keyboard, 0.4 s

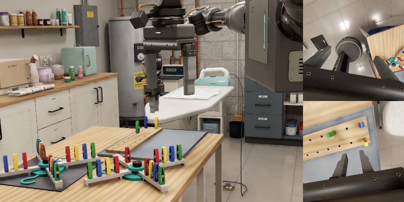R 1 350 1763, 0 100 -1, 42 1 91, 31. L 33 114 812, 0 100 0, -58 0 81, 110. Base. Camera 469, -1 17 98, 100 3 0

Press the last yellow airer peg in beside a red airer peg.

R> d7 f18 w33 q2
